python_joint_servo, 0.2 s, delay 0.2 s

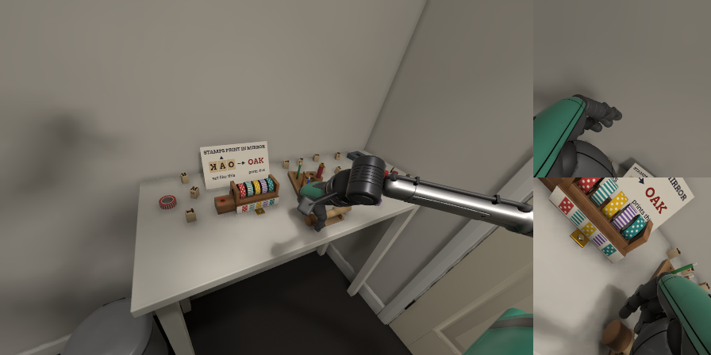R joints 77 92 -65 136 55 -69 46, 463 -326 31, 0 -19 -98, 100 2 0, 30, tips 15 16 125, 15 77 126, 7 44 74, -10 41 66, -22 39 59. L joints 110 51 -41 134 64 -93 139, 455 80 413, 54 -78 -32, -80 -60 9, 96, tips 15 12 123, 21 -106 124, 4 -106 125, -13 -107 122, -28 -104 102. Torso joints 149. Base. Head -25 21. Camera 198 -39 385, 73 -40 -55, -41 -91 11
right.servo_j([1.350, 1.602, -1.132, 2.370, 0.966, -1.197, 0.808])
right.gripper.move(0.030)
right.move_thumb(0.015, 0.016, 0.125)
right.move_index(0.015, 0.077, 0.126)
right.move_middle(0.007, 0.044, 0.074)
right.move_ring(-0.010, 0.041, 0.066)
right.move_little(-0.022, 0.039, 0.059)
left.servo_j([1.919, 0.898, -0.711, 2.335, 1.124, -1.620, 2.433])
left.gripper.move(0.096)
left.move_thumb(0.015, 0.012, 0.123)
left.move_index(0.021, -0.106, 0.124)
left.move_middle(0.004, -0.106, 0.125)
left.move_ring(-0.013, -0.107, 0.122)
left.move_little(-0.028, -0.104, 0.102)
torso.move(0.149)
base.move(0.000, 0.000, 0.000)
head.move(-0.436, 0.358)

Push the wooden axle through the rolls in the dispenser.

right.servo_j([1.348, 1.598, -1.133, 2.369, 0.963, -1.197, 0.811])
right.gripper.move(0.022)
right.move_thumb(0.015, 0.021, 0.125)
right.move_index(0.015, 0.071, 0.126)
right.move_middle(0.007, 0.043, 0.073)
right.move_little(-0.021, 0.039, 0.058)
head.move(-0.438, 0.357)
